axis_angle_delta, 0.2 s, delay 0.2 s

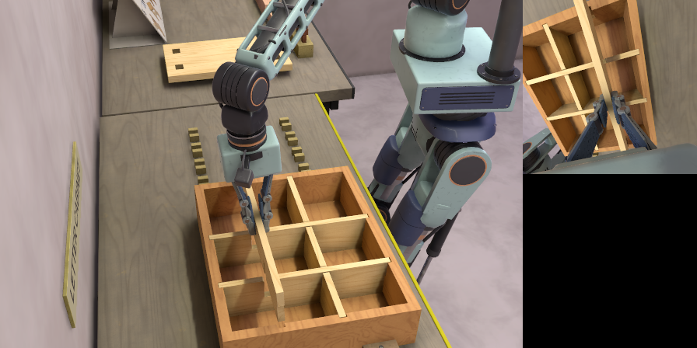R 448 480 156, -7 -2 -100, 98 16 -8, 11. Base. Camera 462 1353 920, -2 -80 -60, -100 3 -1

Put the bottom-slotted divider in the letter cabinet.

position: 0.0 0.0 -3.4; rotation: -0.01 -1.00 -0.01 0.2; gripper: 0.0
